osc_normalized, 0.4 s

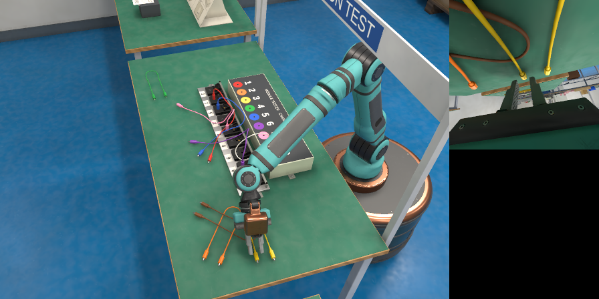R 722 547 830, 0 75 -66, -100 0 0, 24. Base. Camera 925 1175 1962, -11 -68 -72, -99 17 0

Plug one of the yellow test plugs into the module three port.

[0.000, -0.004, -0.029, 0.005, -0.007, 0.001, 1.00, 0.000, 0.000, 0.000]
